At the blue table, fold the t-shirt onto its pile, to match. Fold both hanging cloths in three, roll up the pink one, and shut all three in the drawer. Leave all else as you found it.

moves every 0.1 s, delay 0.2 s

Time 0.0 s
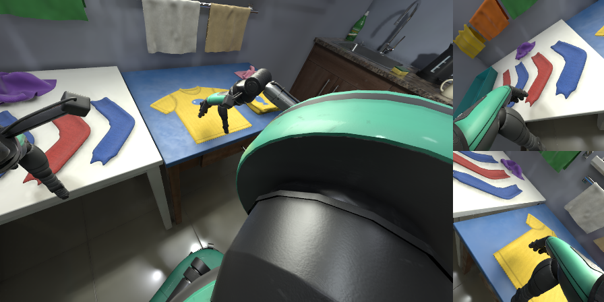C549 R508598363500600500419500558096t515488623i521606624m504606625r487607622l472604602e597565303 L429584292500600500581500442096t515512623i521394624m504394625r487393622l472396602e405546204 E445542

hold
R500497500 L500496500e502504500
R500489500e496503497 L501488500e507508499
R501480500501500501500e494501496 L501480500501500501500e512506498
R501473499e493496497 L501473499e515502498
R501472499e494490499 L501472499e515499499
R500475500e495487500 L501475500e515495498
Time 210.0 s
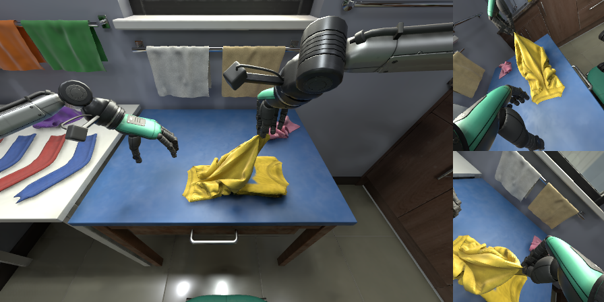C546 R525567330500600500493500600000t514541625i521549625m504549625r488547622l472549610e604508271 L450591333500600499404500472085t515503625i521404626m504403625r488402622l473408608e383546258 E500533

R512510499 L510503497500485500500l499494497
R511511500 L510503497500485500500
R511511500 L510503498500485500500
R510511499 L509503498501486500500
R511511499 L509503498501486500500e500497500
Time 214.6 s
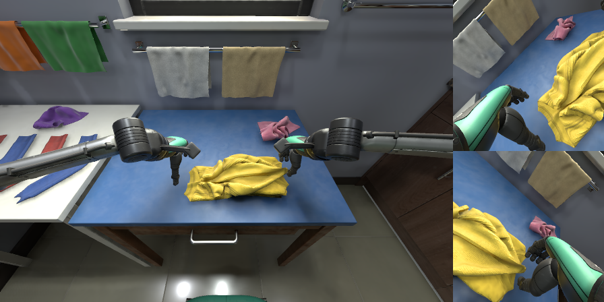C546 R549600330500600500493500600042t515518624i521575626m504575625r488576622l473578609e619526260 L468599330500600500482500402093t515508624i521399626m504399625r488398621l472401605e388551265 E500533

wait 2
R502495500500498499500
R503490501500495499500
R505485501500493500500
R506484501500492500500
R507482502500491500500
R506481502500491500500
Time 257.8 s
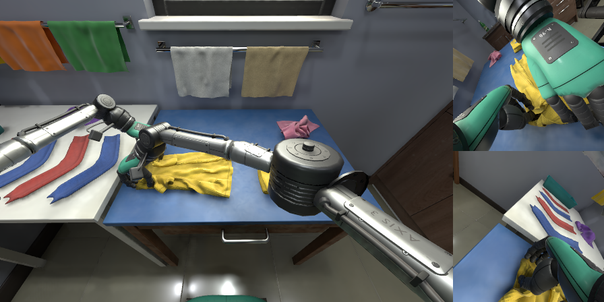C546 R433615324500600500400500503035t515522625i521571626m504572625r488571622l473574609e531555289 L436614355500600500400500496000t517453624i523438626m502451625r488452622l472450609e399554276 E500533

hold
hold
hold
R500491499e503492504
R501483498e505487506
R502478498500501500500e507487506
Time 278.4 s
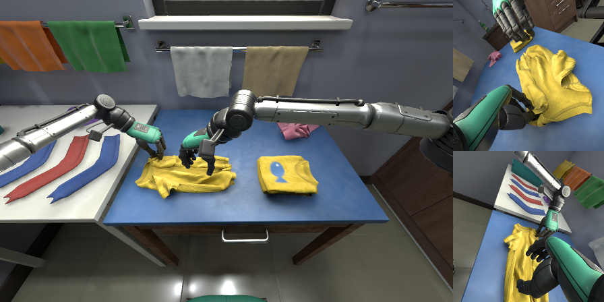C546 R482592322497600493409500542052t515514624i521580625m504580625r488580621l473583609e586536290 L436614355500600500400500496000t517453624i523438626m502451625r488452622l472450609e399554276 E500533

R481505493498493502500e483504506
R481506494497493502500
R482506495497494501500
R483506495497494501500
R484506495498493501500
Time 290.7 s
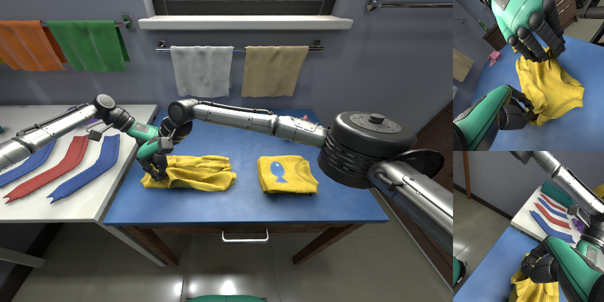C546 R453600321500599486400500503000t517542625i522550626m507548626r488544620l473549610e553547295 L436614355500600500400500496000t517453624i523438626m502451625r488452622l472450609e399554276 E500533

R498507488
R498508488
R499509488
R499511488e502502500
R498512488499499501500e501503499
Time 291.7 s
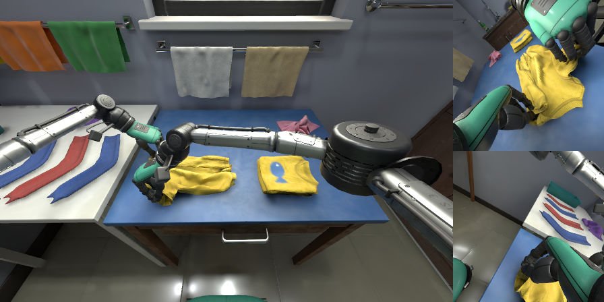C546 R451609309499598482400500503000t517542625i522550626m507548626r488544620l473549610e555551294 L436614355500600500400500496000t517453624i523438626m502451625r488452622l472450609e399554276 E500533

hold
R500497504
R501495508
R501493511
R501494511501500500500
R500495511
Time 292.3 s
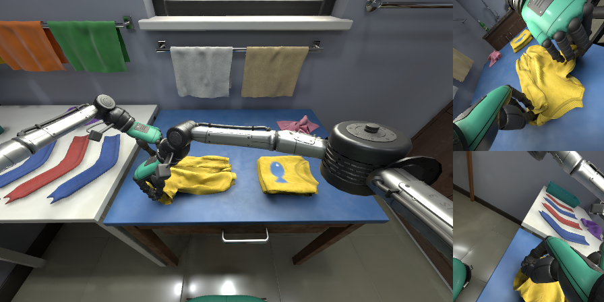C546 R451608311499598483400500503000t517542625i522551626m507548626r488544620l473549610e555551294 L436614355500600500400500496000t517453624i523438626m502451625r488452622l472450609e399554276 E500533

R501496510
R501498510501500499500
R501499510
R500499510501500500500
R501499510501500500500
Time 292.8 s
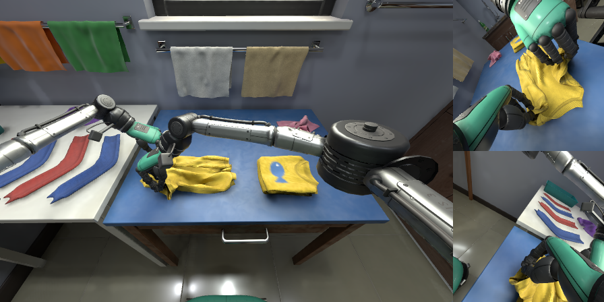C546 R452606316500599484400500503000t517542625i522551626m507548626r488544620l473549610e553551295 L436614355500600500400500496000t517453624i523438626m502451625r488452622l472450609e399554276 E500533

R501500510
R501501510502500500500
R501503510
R501503510502500500500
R500503510
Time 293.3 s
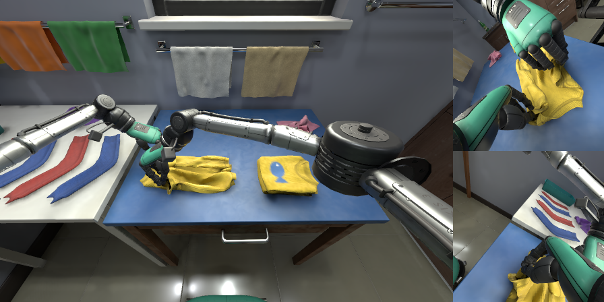C546 R452606321500599485400500503000t517542625i522551626m507548626r488544620l473549610e551551294 L436614355500600500400500496000t517453624i523438626m502451625r488452622l472450609e399554276 E500533

R500504510502500500500
R501505510502500500500
R501505509502500500500
R500503506
R500501502501500500500
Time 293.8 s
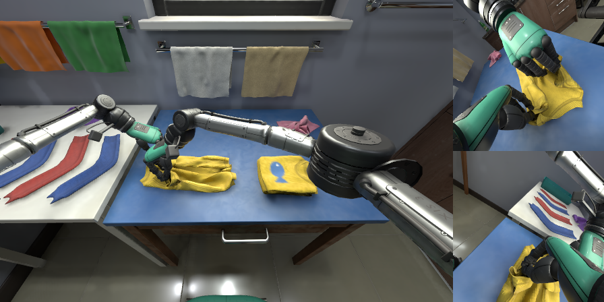C546 R453609327500599488400500503000t517542625i522551626m507548626r488544620l473549610e549552294 L436614355500600500400500496000t517453624i523438626m502451625r488452622l472450609e399554276 E500533

hold
hold
hold
R500500500t503533482i497481491m498491494r500502501l499502500
Rt500512493i499496497m497504498r499509501l497512501
Rt498488499i499515500m496519500r499525502l498520501
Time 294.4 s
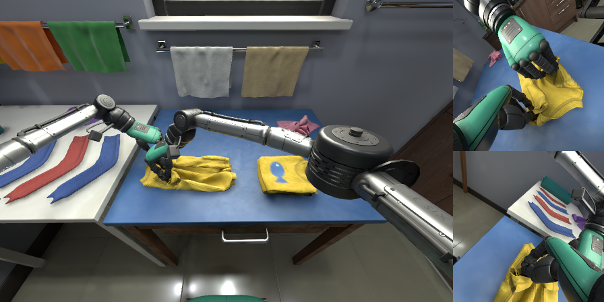C546 R453609328500599489400500503000t517542625i522551626m507548626r488544620l473549610e549552294 L436614355500600500400500496000t517453624i523438626m502451625r488452622l472450609e399554276 E500533

R500500500t498478501i499520500m497524502r498529503l500519500
Rt499475501i499519499m498520500r500519501
Rt500486500i500511499m500509499l501507499
Rt500496500i500504500m500502499l501506499
Rt500501500
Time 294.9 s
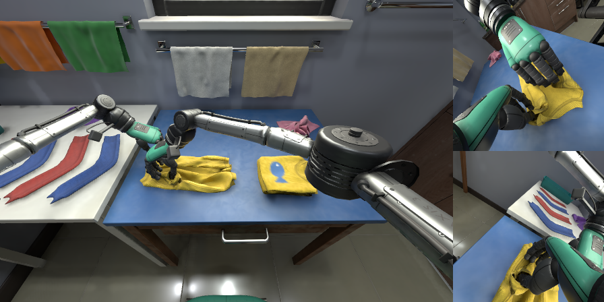C546 R453610328500599490400500503036t515521624i521571625m504573625r487573622l472571610e549553294 L436614355500600500400500496000t517453624i523438626m502451625r488452622l472450609e399554276 E500533

hold
R500500501t500501500
hold
R500501501
hold
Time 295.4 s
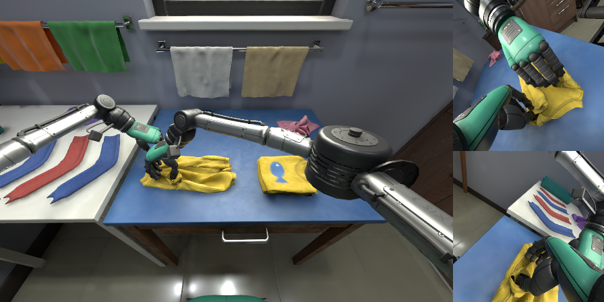C546 R453610329500599490400500503038t515520624i521573626m504573625r487573622l472576609e548553294 L436614355500600500400500496000t517453624i523438626m502451625r488452622l472450609e399554276 E500533

R500501501
R500501501
hold
R500501500
hold
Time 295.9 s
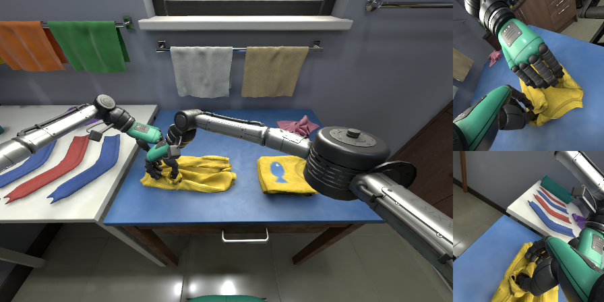C546 R453610329500599490400500503038t515520624i521573626m504573625r487573622l472576609e548553294 L436614355500600500400500496000t517453624i523438626m502451625r488452622l472450609e399554276 E500533

hold
hold
R500493500e501493502
R500486500
R499483500501500500500
R499485499501500500500
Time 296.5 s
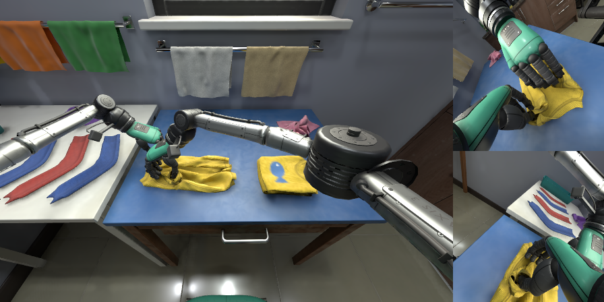C546 R452609329500599490400500503038t515520624i521573626m504573625r487573622l472576609e548552294 L436614355500600500400500496000t517453624i523438626m502451625r488452622l472450609e399554276 E500533

R498487500501500500500
R498489500502500500500
R497492499
R497494499502500500500
R494497498
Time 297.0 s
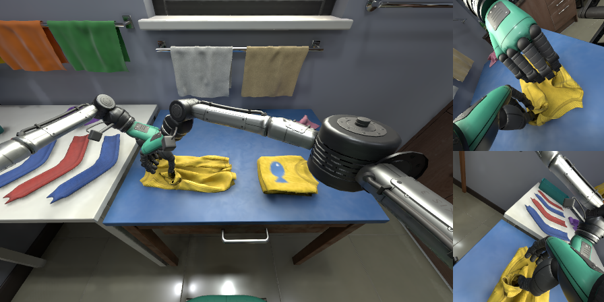C546 R452602329500600492400500503038t515520624i521573626m504573625r487573622l472576609e549548294 L436614355500600500400500496000t517453624i523438626m502451625r488452622l472450609e399554276 E500533

R491499497502500500500
R486501496503500500500
R483501496504500500500
R482502495503500500500
R482502495503500500500
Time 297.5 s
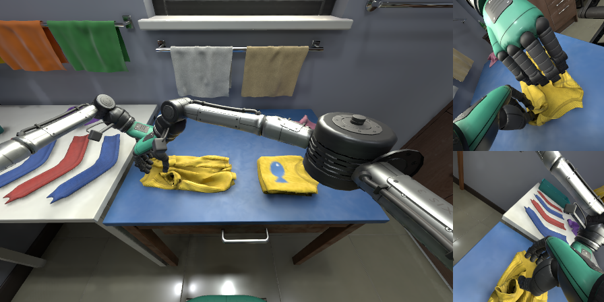C546 R447601328500600496400500503038t515520624i521573626m504573625r487573622l472576609e546547294 L436614355500600500400500496000t517453624i523438626m502451625r488452622l472450609e399554276 E500533

R485503496
R489503497502500500500
R495504499
R498505500
R499507500e498501499
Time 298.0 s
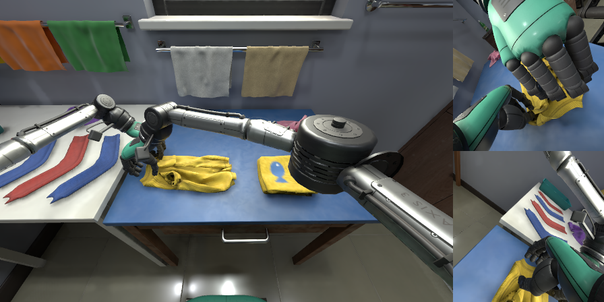C546 R440603327500600500400500503038t515520624i521573626m504573625r487573622l472576609e539547293 L436614355500600500400500496000t517453624i523438626m502451625r488452622l472450609e399554276 E500533

R499509499e498501499
R499510500
R500511500
R500507500
hold
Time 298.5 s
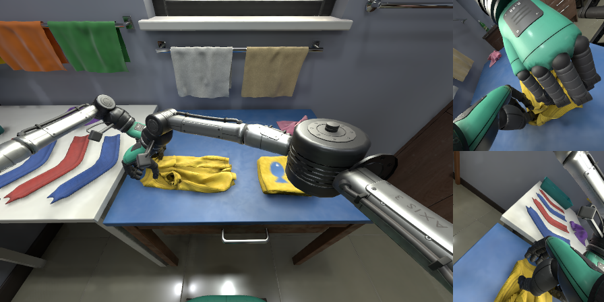C546 R439608327500600500400500503038t515520624i521573626m504573625r487573622l472576609e538549293 L436614355500600500400500496000t517453624i523438626m502451625r488452622l472450609e399554276 E500533

hold
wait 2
R500503500
R500506500
R501509499
R501509499
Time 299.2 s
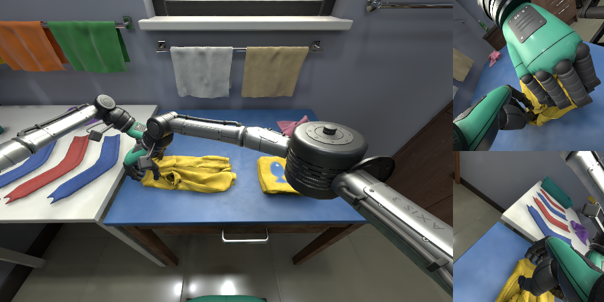C546 R439609327500600500400500503038t515520624i521573626m504573625r487573622l472576609e538550292 L436614355500600500400500496000t517453624i523438626m502451625r488452622l472450609e399554276 E500533

R501510500
R501510500
R501509499e500510498
R501507499e500510498
R500505500
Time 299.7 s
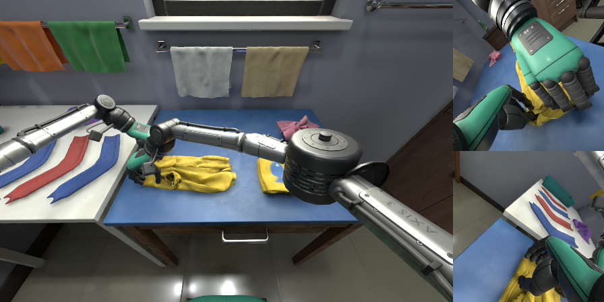C546 R439614327500600500400500503038t515520624i521573626m504573625r487573622l472576609e537553291 L436614355500600500400500496000t517453624i523438626m502451625r488452622l472450609e399554276 E500533

hold
hold
hold
hold
R501502500t500500501
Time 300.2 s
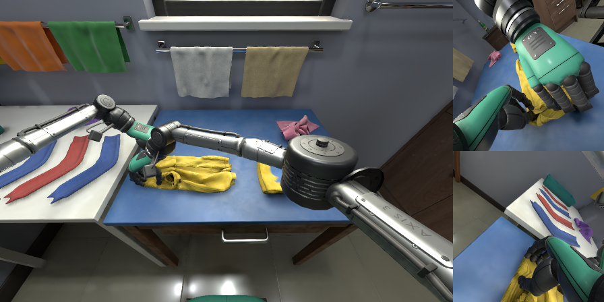C546 R439616327500600500400500503038t515521624i521573626m504573625r487573622l472576609e537555291 L436614355500600500400500496000t517453624i523438626m502451625r488452622l472450609e399554276 E500533

Rt500502501i500497500m500498501r500496500l500497500
Rt500504500i500494500m500496500r500494500l500495500
Rt500505500m500495500r500494500l500495500
R500503500t500506500i500494500m500494500r500494500l500495500
Ri500494500m500495500r500494500l500495500
Rt500506500i500494500m500495500r500494500l500495500
Rt500507500i500494500m500495500r500494500l500495500
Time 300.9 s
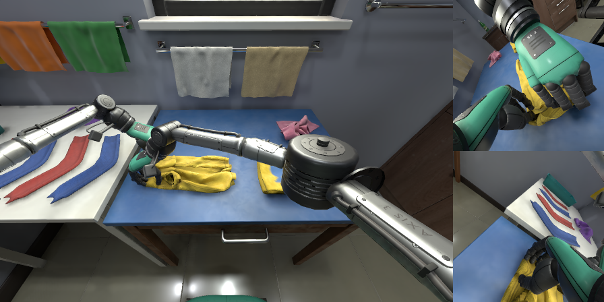C546 R440616327501600500400501503029t515523625i521567626m504568625r487566622l472570609e537555291 L436614355500600500400500496000t517453624i523438626m502451625r488452622l472450609e399554276 E500533

Rt500507500i500494500m500495500r500494500l500495500
Rt500508499i500494500m500495500r500494500l500495500
Rt500509499i500493500m500494500r500494500l500495500
Rt501508499i500493500m500495500r500494499l500495500
Rt501502500i500493499m500494500r500494499l500495500
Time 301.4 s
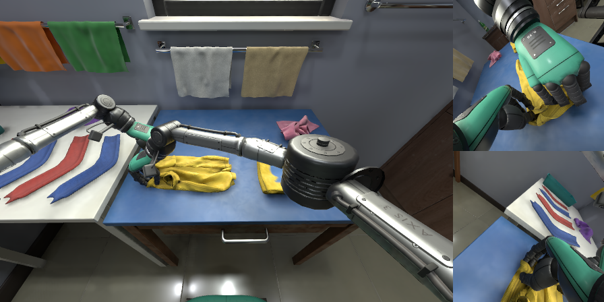C546 R440615327501600500400501503017t515528625i521559626m504561626r487557622l472563609e537555291 L436614355500600500400500496000t517453624i523438626m502451625r488452622l472450609e399554277 E500533

Ri500492498m500494500r500494500l500495500
Rm500494499l500495500
Rt501501499m500494499l501495500
Rt501511498i499496499m500497499l501495500
Rt503525492i498489495m501495497
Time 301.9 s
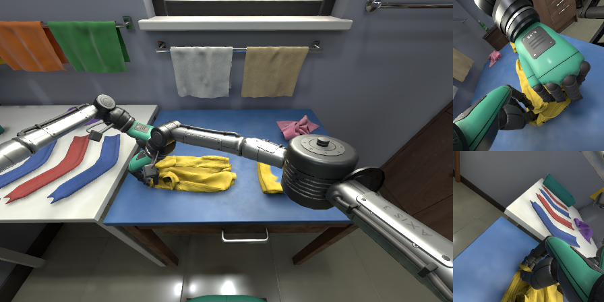C546 R439615327500600500400500503004t514531625i522549625m504552626r487548622l472554609e537555291 L436614355500600500400500496000t517453624i523438626m502451625r488452622l472450609e399554276 E500533

Rt505537484i497482492m501492495
Rt506540480i498479489m501490494
Rm500489494
Rt506540480i497479489
Rt506539480
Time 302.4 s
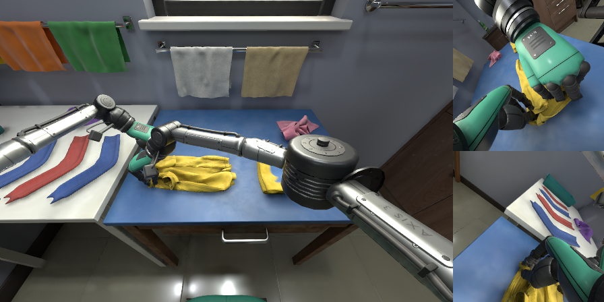C546 R439616327500600500400500503000t514534625i521548625m505551625r487547622l473549609e537555291 L436614355500600500400500496000t517453624i523438626m502451625r488452622l472450609e399554276 E500533

Ri497477488
Rt506539480m503489494
R499503500
hold
hold
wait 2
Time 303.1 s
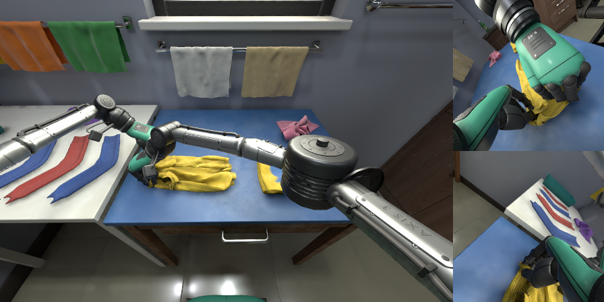C546 R439616327500600500400500503000t514535624i522550626m502550625r487547622l473549609e537555291 L436614355500600500400500496000t517453624i523438626m502451625r488452622l472450609e399554276 E500533

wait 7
R500499500 L500497500
R500495499 L501493500
R501491499 L502490500
R503488499 L504490500
R504486499 L505489499
R504487499 L506489499
R505487500 L506489499
